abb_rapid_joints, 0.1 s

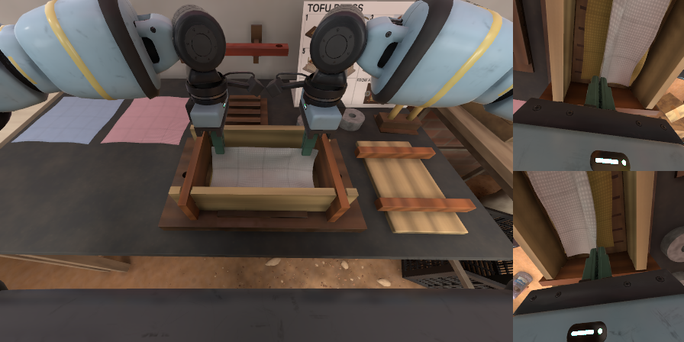R joints 132 30 -89 99 101 -95 -19, 504 -116 102, -10 0 -100, 100 -1 -10, 2. L joints 135 24 -93 94 104 -92 -21, 510 85 101, -11 0 -99, -99 2 11, 2. Torso joints 268. Base. Head 0 55. Camera 227 0 408, 57 0 -82, 0 -100 0
T_ROB_R: MoveAbsJ [131.8,30.0,-88.8,99.2,101.3,-95.4,-19.5], vmax, fine, tool0;
T_ROB_R: g_MoveTo 2.3;
T_ROB_L: MoveAbsJ [134.5,24.5,-92.8,94.5,104.1,-92.5,-21.2], vmax, fine, tool0;
T_ROB_L: g_MoveTo 2.4;
Set_torso [268.2];
Set_base [0.0,0.0,0.0];
Set_head [-0.1,55.0];

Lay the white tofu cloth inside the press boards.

T_ROB_R: MoveAbsJ [130.9,29.5,-89.2,97.5,99.8,-94.7,-20.9], vmax, fine, tool0;
T_ROB_R: g_MoveTo 0.0;
T_ROB_L: MoveAbsJ [133.7,23.9,-93.1,92.6,102.8,-92.0,-22.6], vmax, fine, tool0;
T_ROB_L: g_MoveTo 0.0;
Set_base [0.0,-0.1,0.0];
